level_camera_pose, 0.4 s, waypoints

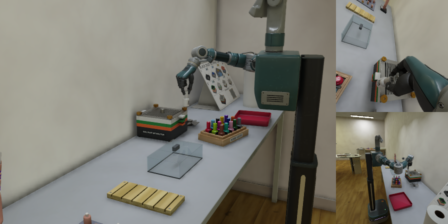R 88 364 1706, -1 100 0, -80 0 -61, 6, tips 15 31 124, 16 60 125, 6 45 63, -11 43 56, -22 42 51. Base. Camera 1488, 0 27 96, 100 2 0
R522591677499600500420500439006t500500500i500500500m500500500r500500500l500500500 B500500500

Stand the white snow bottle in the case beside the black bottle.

R544595673499600500455500411000t501515495i502486495l501499500
